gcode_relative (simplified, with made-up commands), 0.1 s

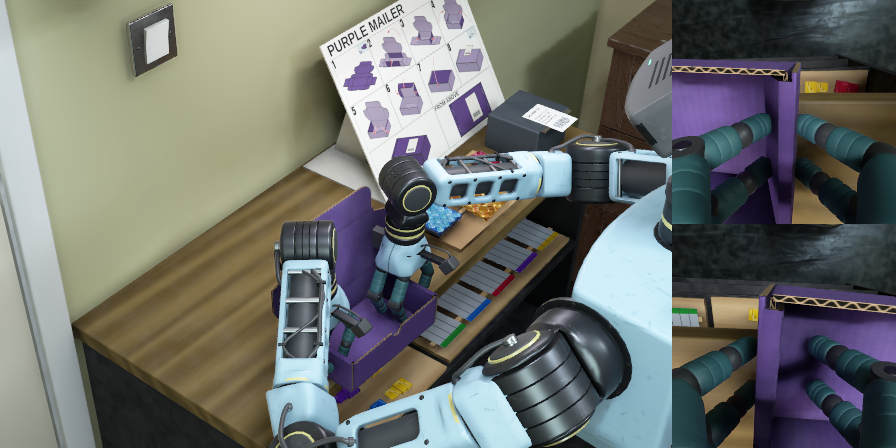R 468 -36 818, 0 0 -100, -14 99 0, 33, tips 18 -24 131, 19 24 131, -19 25 131, -19 -24 131. L 460 141 836, 1 -14 -99, -4 99 -14, 13, tips 18 14 128, 19 -15 128, -19 -15 129, -19 14 128. Base. Camera -275 907 1879, 54 -58 -61, -73 -69 1

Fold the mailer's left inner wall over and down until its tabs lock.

T1 G91 G1 X0.1 Y0.5 Z-0.1 A0.0 B0.0 C0.0 S33.1
T2 G91 G1 X0.1 Y-0.6 Z0.0 A3.6 B0.3 C0.0 S16.5
T2 M100 (thumb) 0.0 2.1 0.0
T2 M100 (index) 0.0 -2.1 0.0
T2 M100 (middle) 0.0 -1.1 0.0
T2 M100 (ring) 0.0 1.2 0.1
